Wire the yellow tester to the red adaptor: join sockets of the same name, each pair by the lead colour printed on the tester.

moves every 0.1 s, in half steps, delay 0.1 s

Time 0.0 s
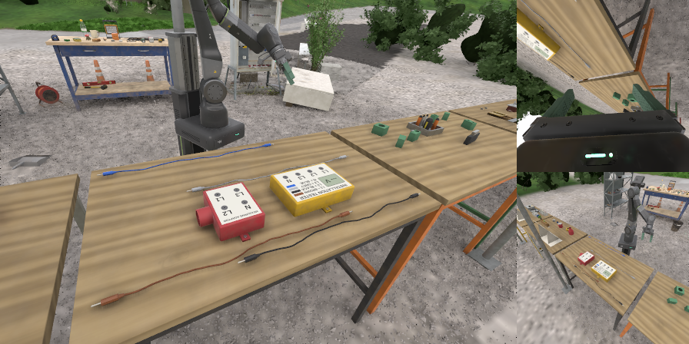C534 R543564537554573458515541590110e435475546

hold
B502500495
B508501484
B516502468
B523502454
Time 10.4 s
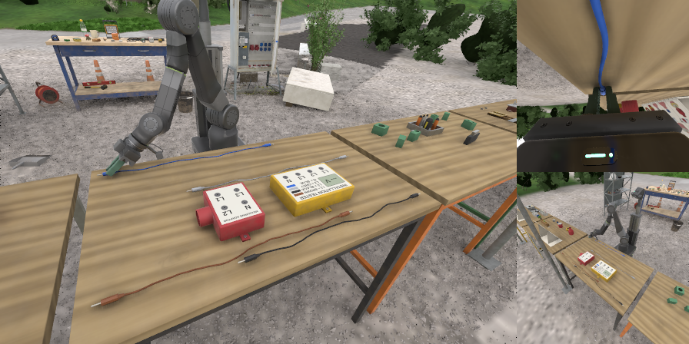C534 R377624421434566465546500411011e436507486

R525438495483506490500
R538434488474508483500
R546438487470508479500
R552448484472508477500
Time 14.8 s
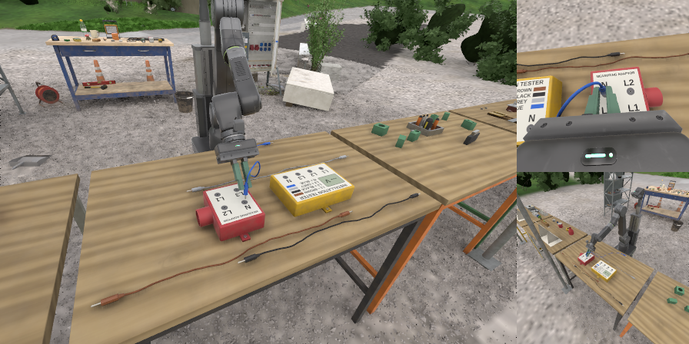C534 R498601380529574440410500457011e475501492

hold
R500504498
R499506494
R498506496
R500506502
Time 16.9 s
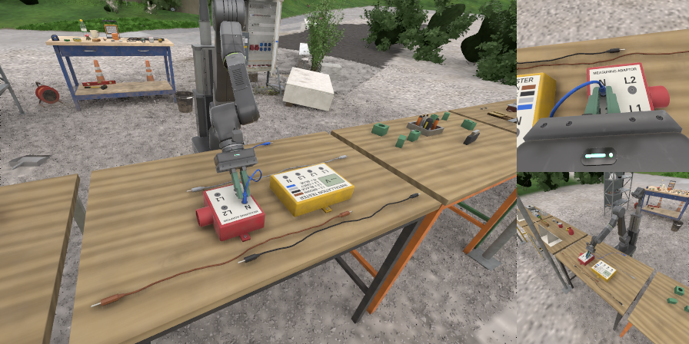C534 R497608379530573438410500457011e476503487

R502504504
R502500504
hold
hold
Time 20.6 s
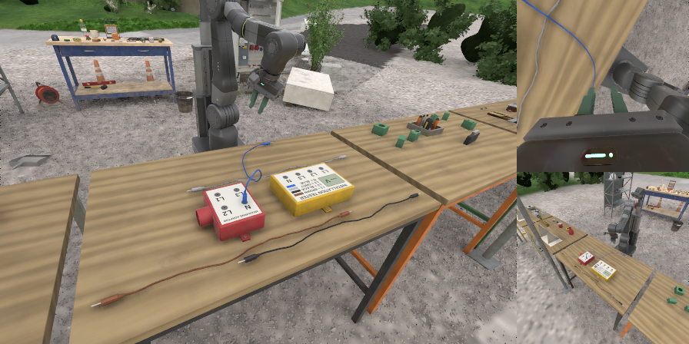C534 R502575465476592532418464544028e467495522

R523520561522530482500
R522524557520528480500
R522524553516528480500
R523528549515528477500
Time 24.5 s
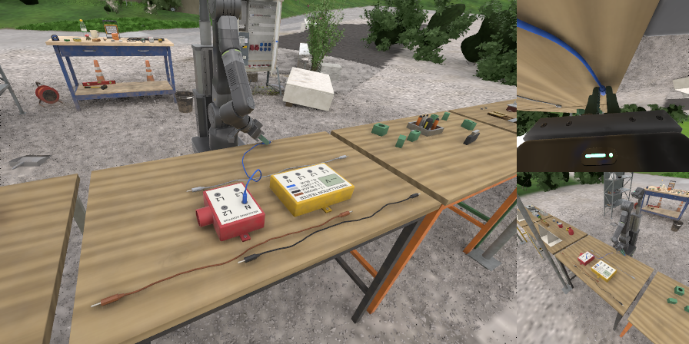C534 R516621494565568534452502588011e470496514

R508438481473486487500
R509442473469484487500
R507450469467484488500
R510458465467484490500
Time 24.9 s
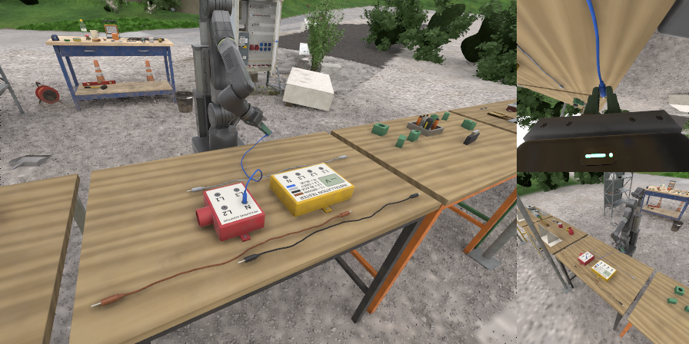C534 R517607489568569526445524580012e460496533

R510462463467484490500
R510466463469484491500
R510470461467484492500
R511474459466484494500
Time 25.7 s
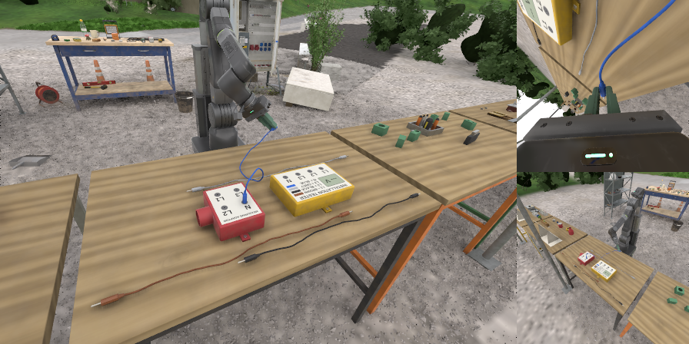C534 R521594470571570509434562541011e458497539

R511484455466484498500
R511488455466482498500
R511490455466482500500
R509490455466484502500
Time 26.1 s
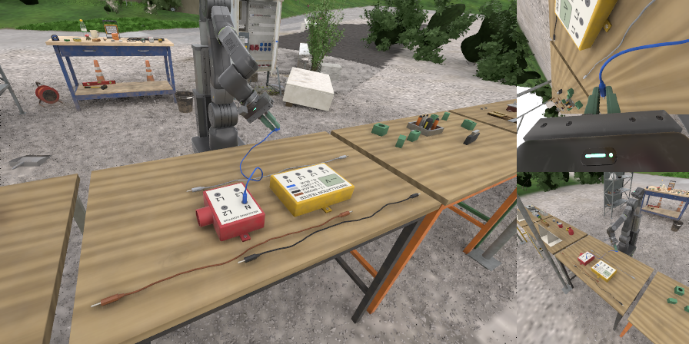C534 R523590459571570500431570515011e459496536

R509490455466484502500
R509494455465484504500
R509496455467484504500
R511496455467484506500
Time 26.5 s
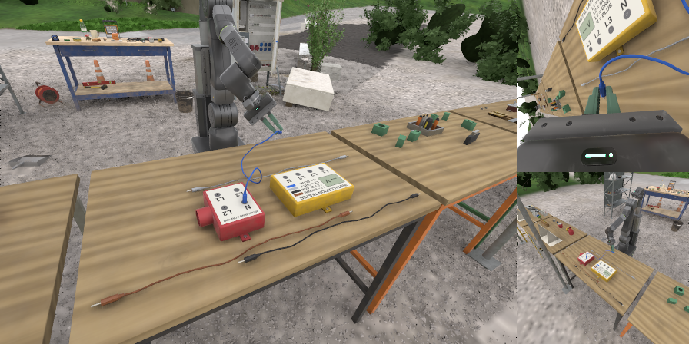C534 R524588448570571491429569487011e461496532

R511498455467484508500
R509498455467482508500
R509502455467482508500
R509504455467484508500
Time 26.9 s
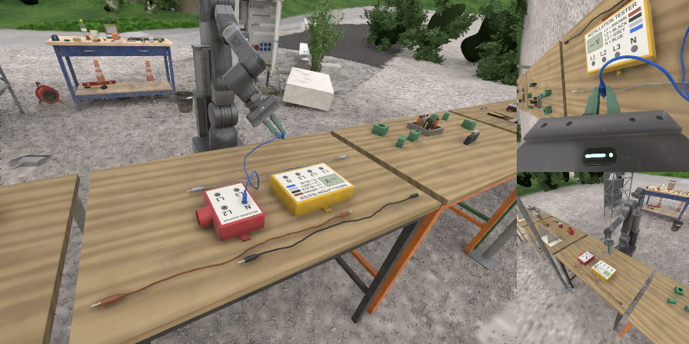C534 R526587437568572483429558461011e464495527

R509506457469484511500
R509506459468482513500
R509508459468482513500
R506512460470484513500
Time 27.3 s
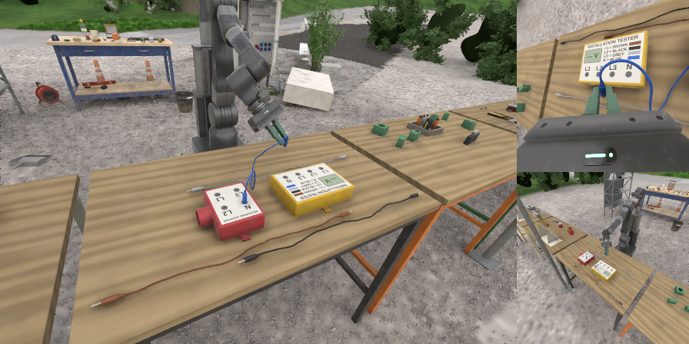C534 R528589427565572475431540439011e467496521

R506516460470484515500
R508520463470482517500
R508524467472482517500
R505528472474484515500
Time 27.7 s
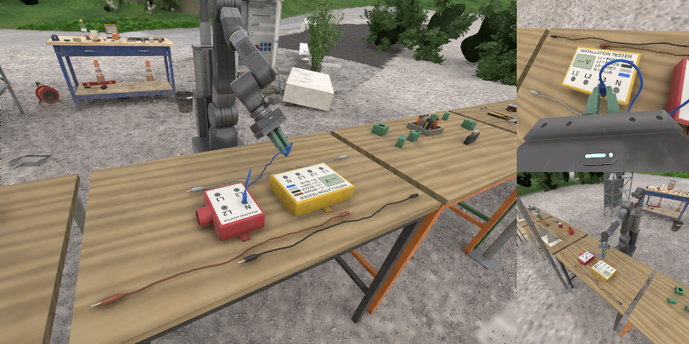C534 R529592418560573467437517424011e470496514

R504532478476486513500
R504536486485490510500
R503534494493496505500
R500522498
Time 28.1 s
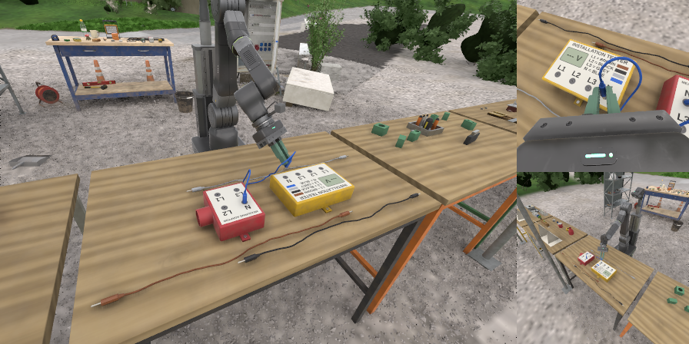C534 R529599413557573462444501417011e474497508

hold
hold
hold
R504504504
R502510504
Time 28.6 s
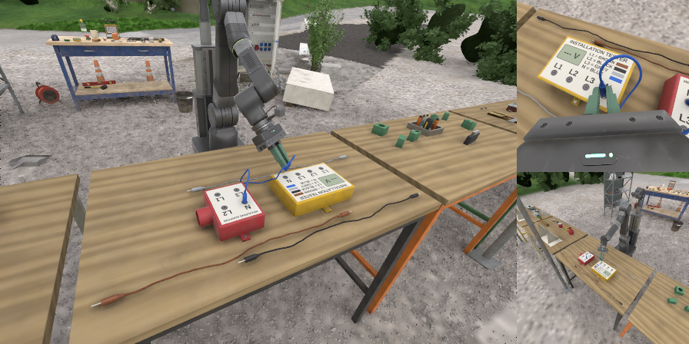C534 R529601413557573462444500417011e475498506

R502514502
R502514502
R502512502
R502510504
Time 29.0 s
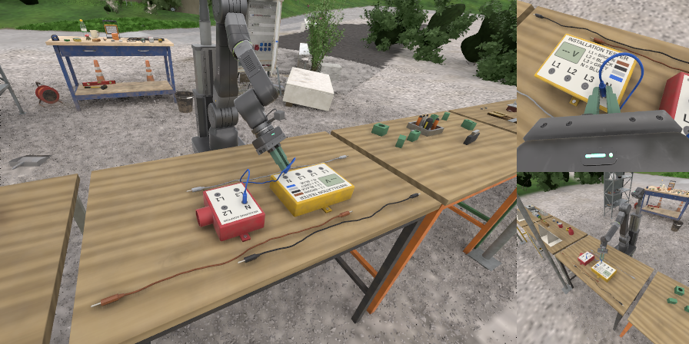C534 R529604412557573462444500417011e476498504

R502510504
R502510504500500502500
hold
hold
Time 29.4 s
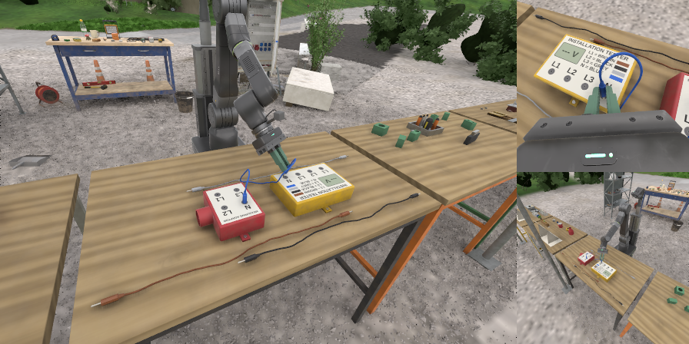C534 R529604412558572461444500417011e476498504

R500500504
R500492504
R504490502
R508496503
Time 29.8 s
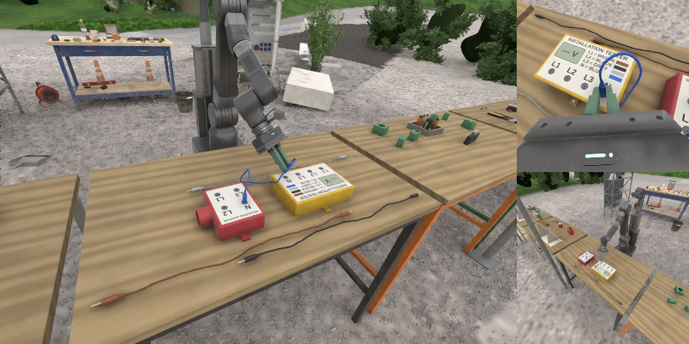C534 R529603412557573462444500417011e476498504

R506504503
R502510502
R502510502
R502510502
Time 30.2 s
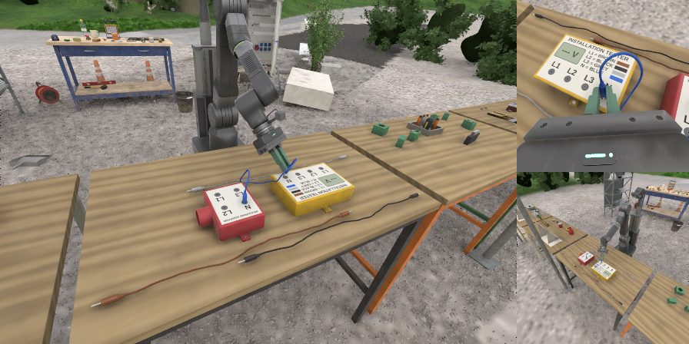C534 R530604412557573462444500417011e476498504

hold
hold
R500498504
R500490504
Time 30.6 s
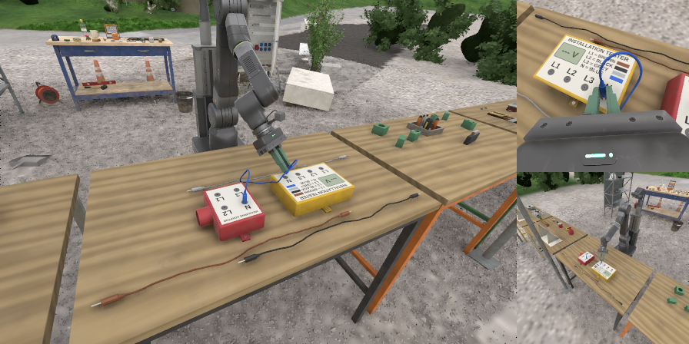C534 R530604412557572461444500417011e476498503

R504490502
R506496501
R504504500
R504510502
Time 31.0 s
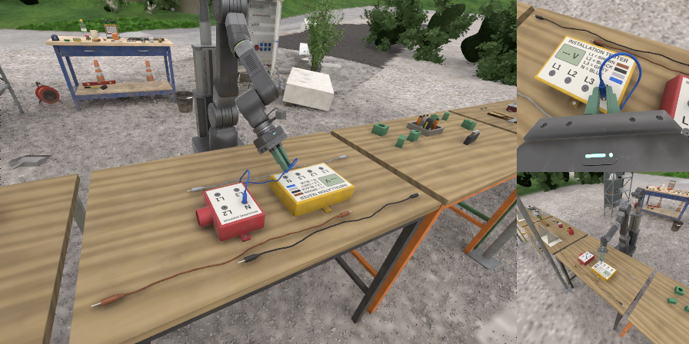C534 R530603412557573462444500417011e476498504

R502512504
R502510504
hold
hold
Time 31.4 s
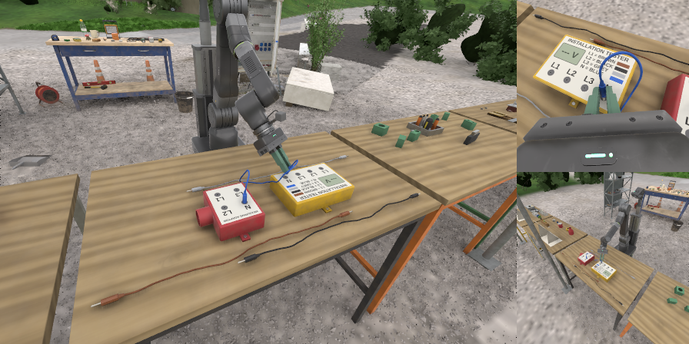C534 R530604412557572461444500417011e476498503

R502498504
R500490504
R500488504
R499496506
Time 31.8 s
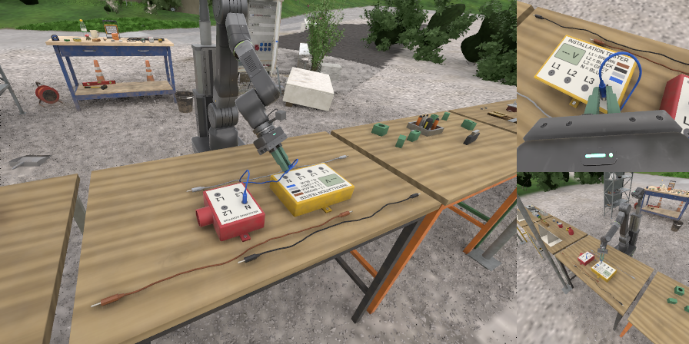C534 R530603412557573462444500417011e476498504

R499506506
R500510504
R502510502
R502510502
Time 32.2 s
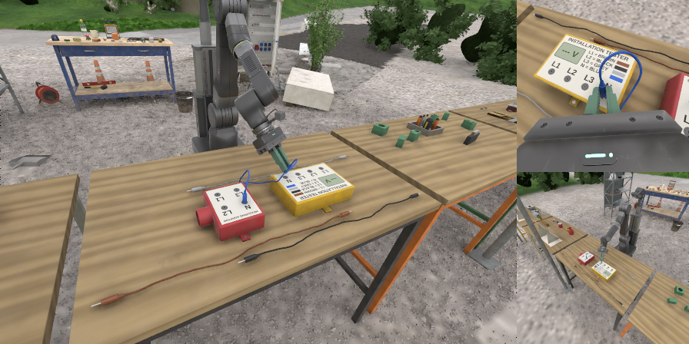C534 R530604412557573462444500417011e476498504

hold
hold
R502498504
R502490502
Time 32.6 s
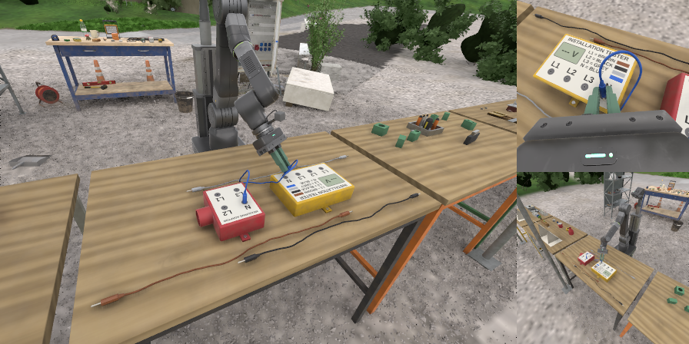C534 R530604412557572461444500417011e476498503

R506488501
R508496499
R506504501
R504510502
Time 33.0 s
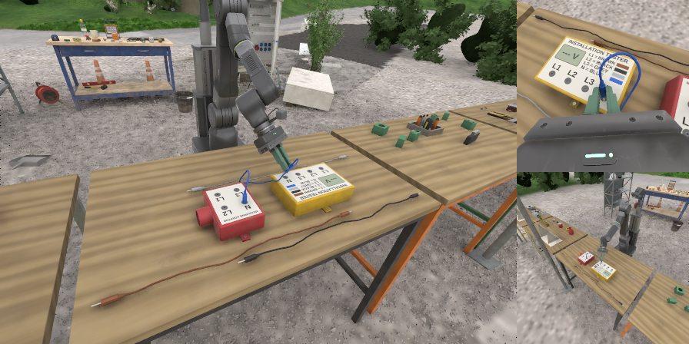C534 R531603412557573462444500417011e476498504

R502510504
R502510502
R502506502
hold
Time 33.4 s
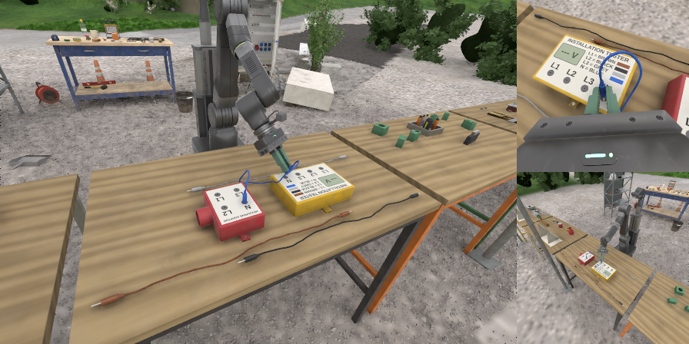C534 R531605412557573461444500417011e477498503

hold
R502500504498500500500
R502494504496500496500
R502488504493500489500
R500486504490500483500
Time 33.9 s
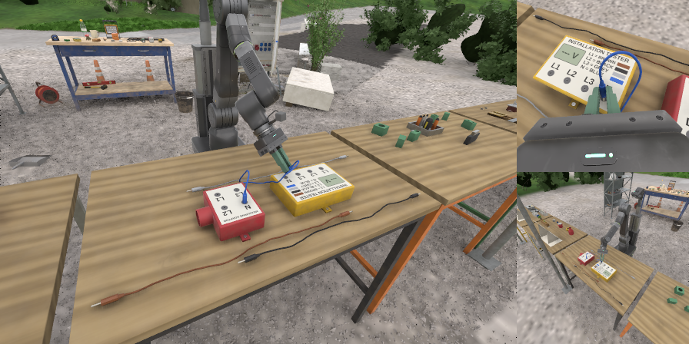C534 R531604412558571461444500417011e476498503

R500488504488500481500
R502492504486498480500
R502496504486498480500
R500498502486500480500
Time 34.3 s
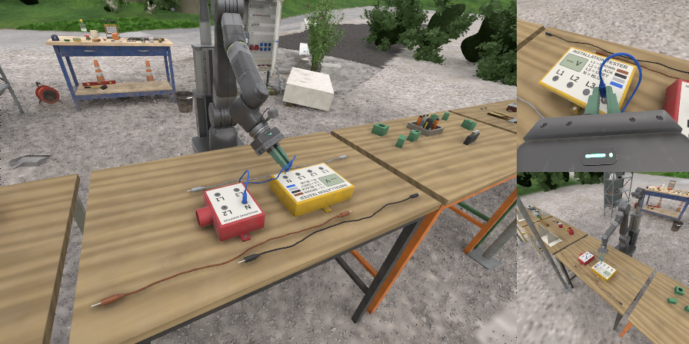C534 R530602412567559455444500417011e474498503

R500500502486500480500
R500502504488500483500
R500504504489500487500
R500502504493500491500
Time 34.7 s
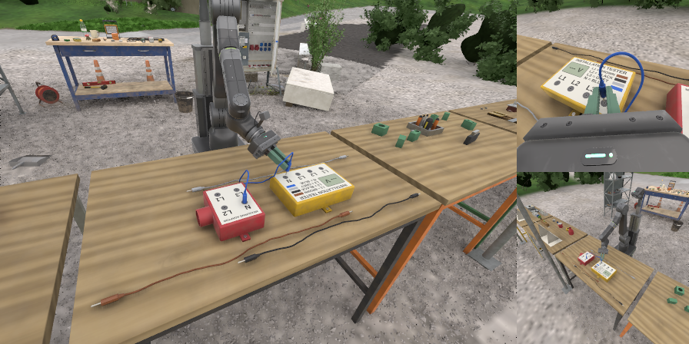C534 R530602412574544450444500417011e472499498

R502502504496500496500
R502502504498500498500
hold
hold
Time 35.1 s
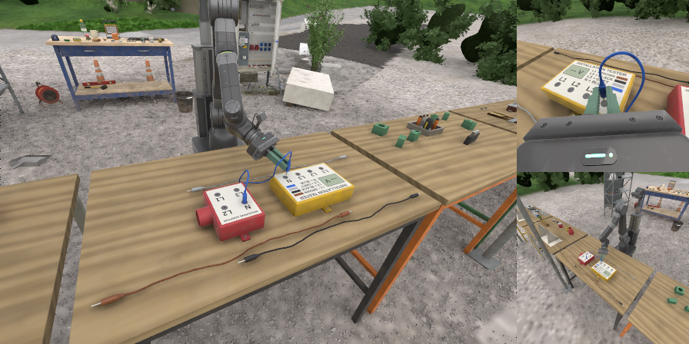C534 R530602412576539448444500417011e471500496

R500506502
R500510502
R500512502
R502512504
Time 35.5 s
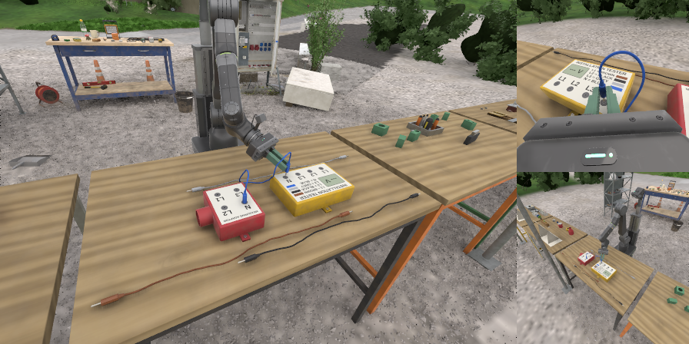C534 R530603412576539448444500417011e472500494

R502514504
R502514502
hold
hold
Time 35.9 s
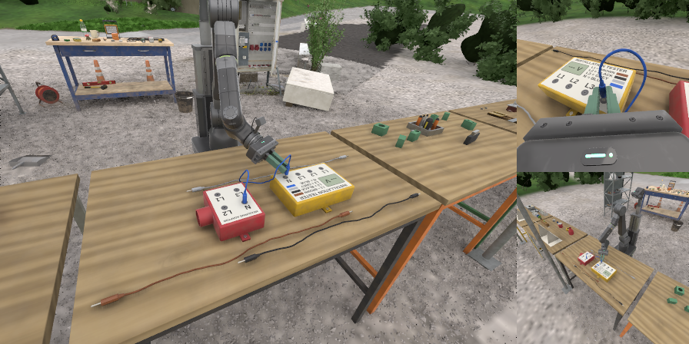C534 R530605412576539448444500417012e472501492

hold
R500510502
R500518502
R500522502
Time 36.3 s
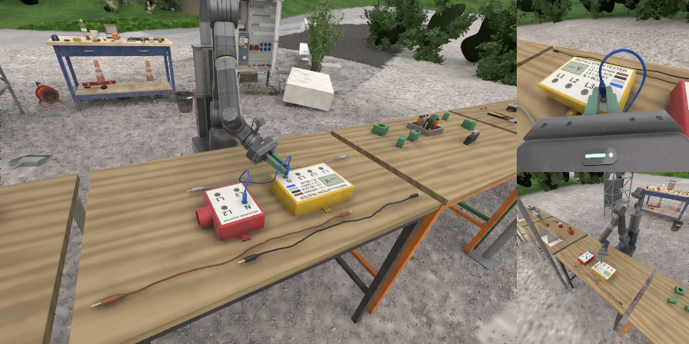C534 R530606412577538448444500417012e472501491

R502524502
R502526502
R502528500
R504522500
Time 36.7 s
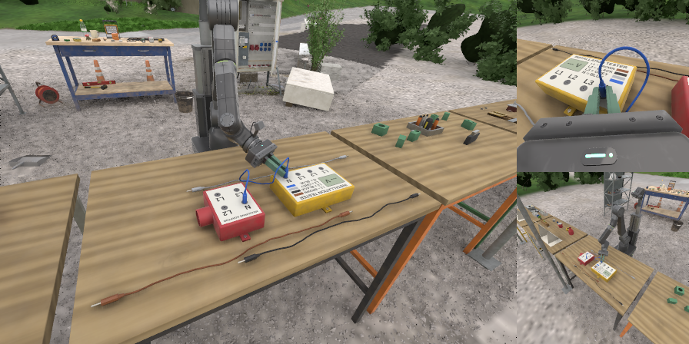C534 R529609412577537448444500417012e472502487

hold
R504510500
R502500500
R502498500
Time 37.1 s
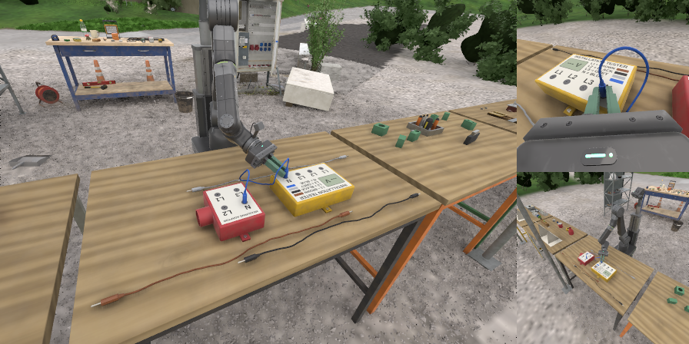C534 R529609412577538448444500417011e472503486

hold
hold
R500500504500500500500
hold
hold
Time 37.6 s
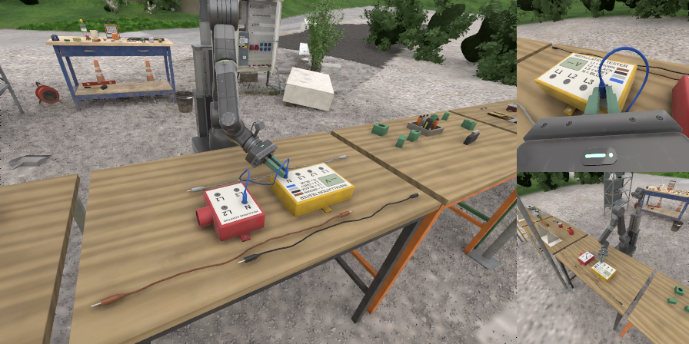C534 R529609412576539449444500417011e472502488

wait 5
R502500504500500500516
hold
hold
hold
hold
R500502502
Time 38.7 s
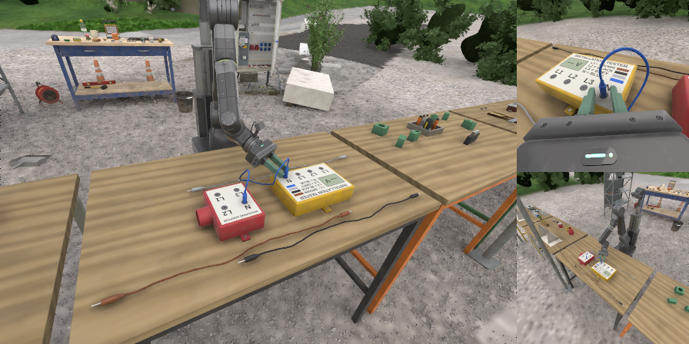C534 R529609413576539449444500417027e472502488

R500498504
R492484517
R487468531502500500500
R494464538513502493500
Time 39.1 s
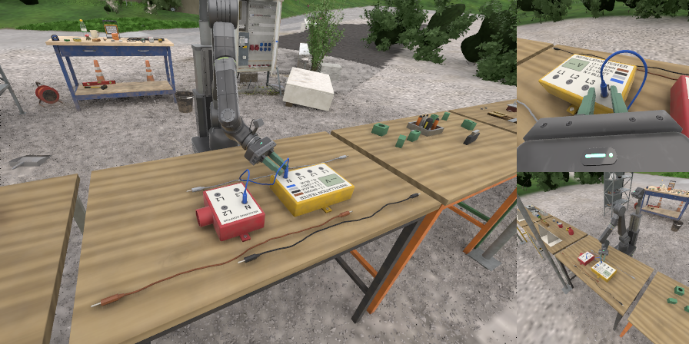C534 R528606415576539449444500417027e472501491

R508468539526502487500
R516472536532502485500
R520474534534502486500
R525478533534502486500
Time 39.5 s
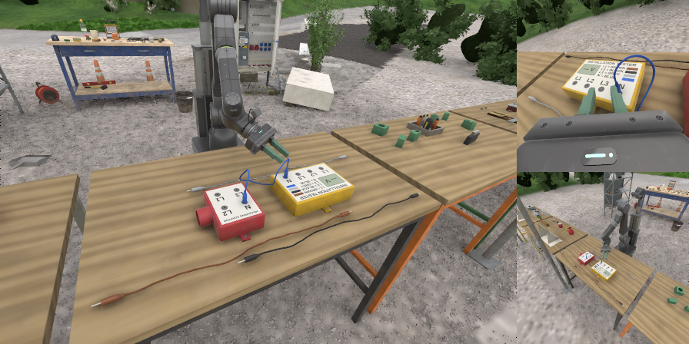C534 R529599422579541455444521420027e470498503

R527480533534502488500
R530480534533504490500
R532480534535504490500
R533482532535504490500
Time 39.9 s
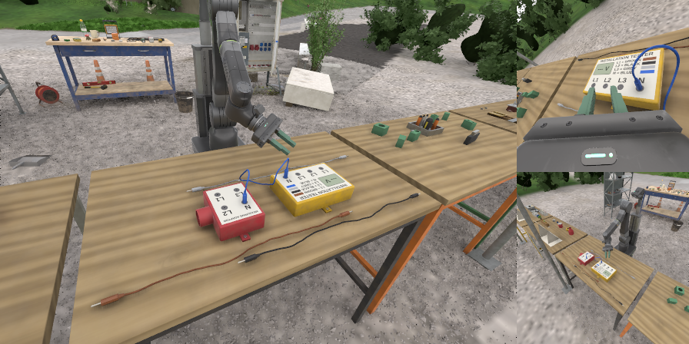C534 R535594429582544464445546430027e469496511

R533486530535504492500
R535486532535504492500
R537486532535506492500
R537486532535506494500
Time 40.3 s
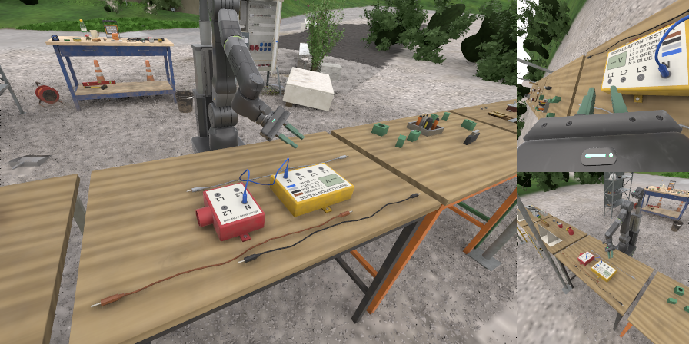C534 R542590435584547474447566447027e469496515

R537488532535504496500
R539490530535506496500
R539492530535506496500
R539494530536506498500
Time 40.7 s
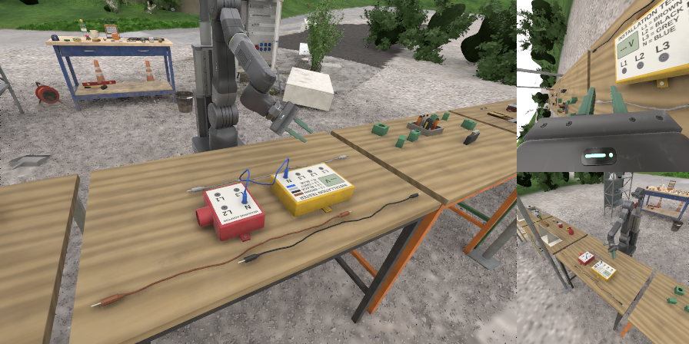C534 R550587442585549483448580470027e469496517

R539494530536506500500
R539494530536508500500
R539496530536508500500
R541498531534508502500
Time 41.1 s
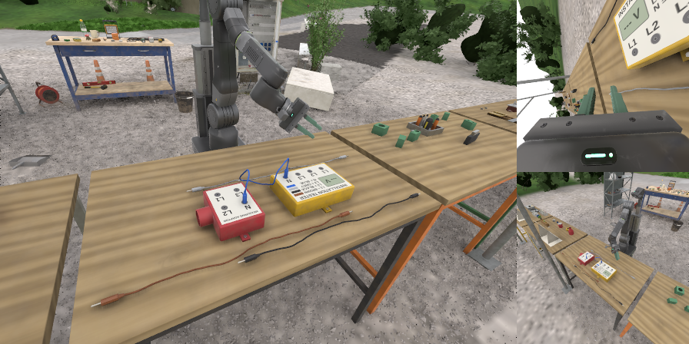C534 R558586448585552493447585495027e471496517

R541498531534508504500
R539498530534508504500
R539502530536508504500
R539504528536508506500
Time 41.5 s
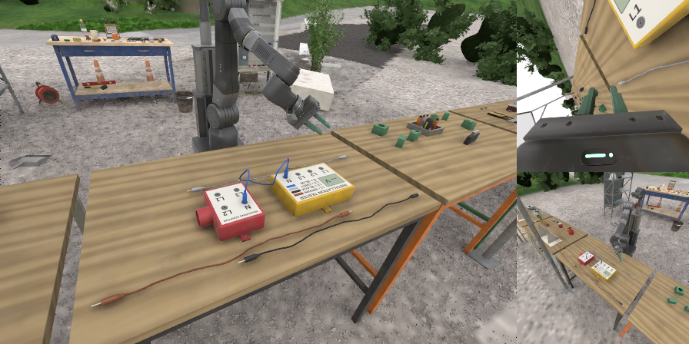C534 R567585454583555502446581521027e473496515

R539506528534508506500
R539508530533510508500
R539508528533510508500
R539510528533510510500
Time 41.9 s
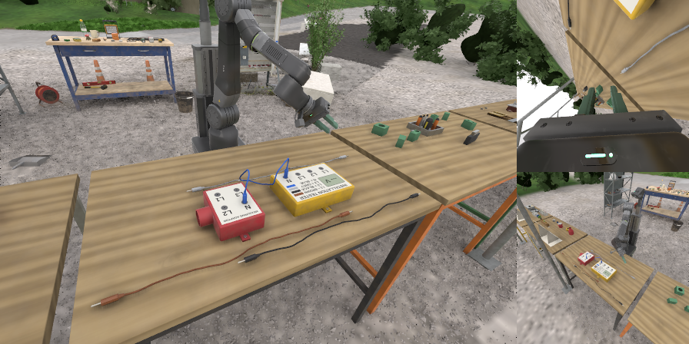C534 R576587459581558511444570545027e478497513

R539514526533510510500
R537516528531510511500
R535518526531510511500
R535522526531512513500
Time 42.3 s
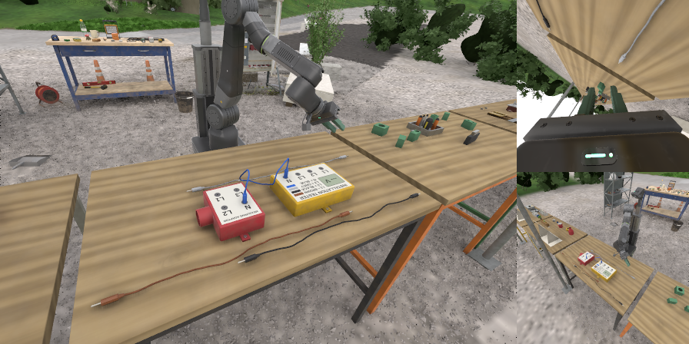C534 R584589465577560520443551565027e484498509

R535528526531512513500
R533532526531512513500
R532534524530512515500
R530542521530512517500
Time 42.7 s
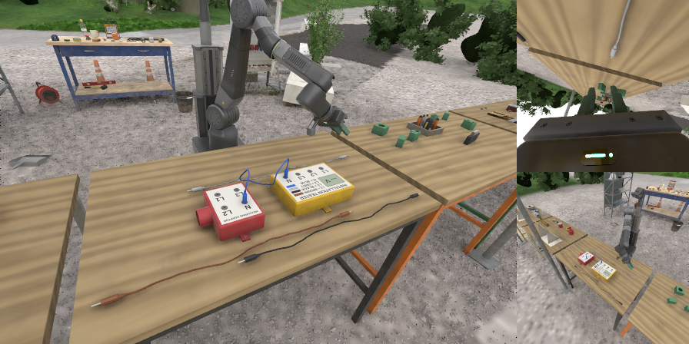C534 R591595470573563528446528579027e492501506

R528548519528512517500
R522556517524512517500
R517560514521510514500
R509554509511506507500
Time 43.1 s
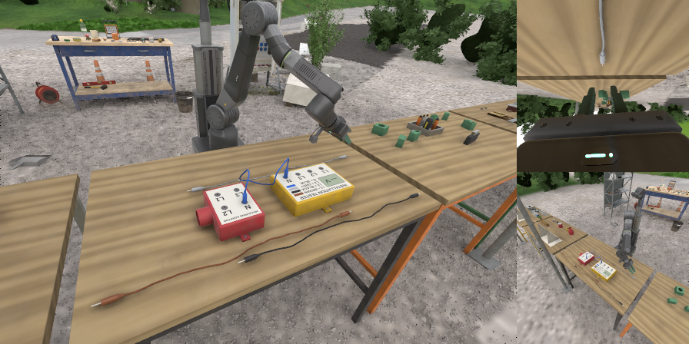C534 R597606473567565534452504587027e502505501

R503542506
R502524504
R502508502500500500500
hold
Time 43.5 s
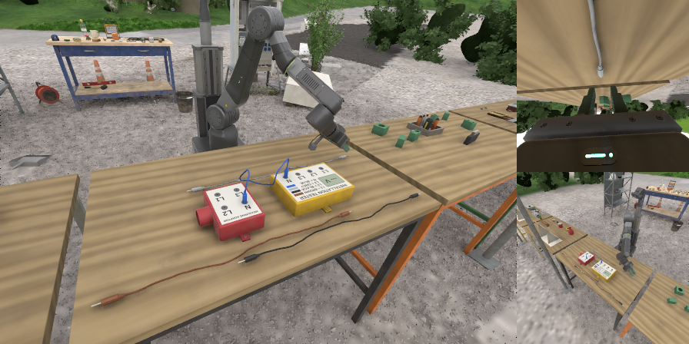C534 R597614474567565535453500588027e508508498

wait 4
R502504502
hold
hold
R500504502
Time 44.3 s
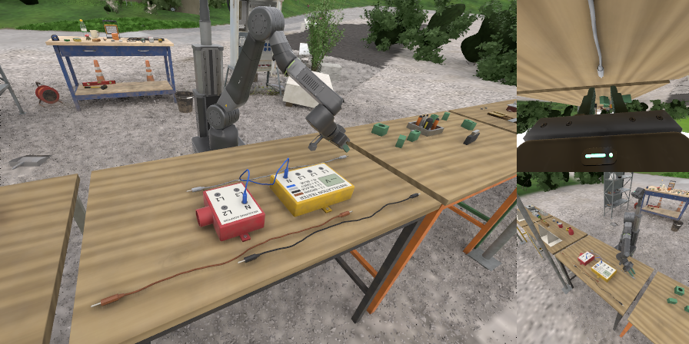C534 R597614474567565536453500588027e508508498

R502520502500506500500
R506538503500510500500
R506544503500508500500
R502538502498504500500
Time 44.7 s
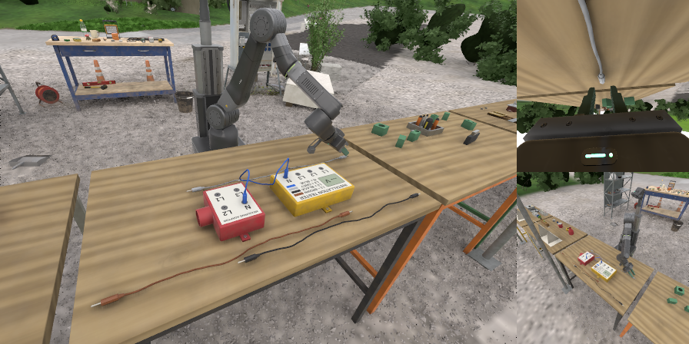C534 R598619474568565533457500590027e510510497

R500528502498502500500
R502518504
R502510502
hold
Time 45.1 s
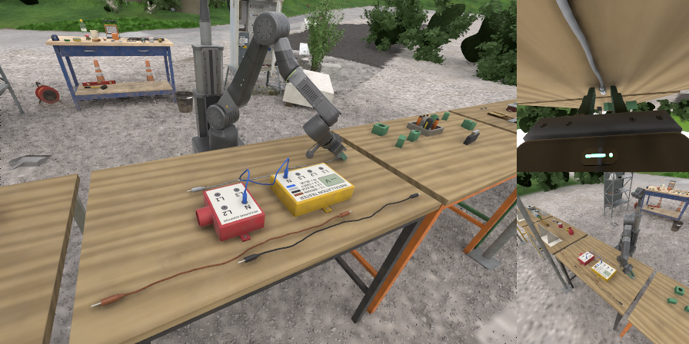C534 R598624474569565531458500591028e513512495

R500504502500500502472
hold
hold
hold
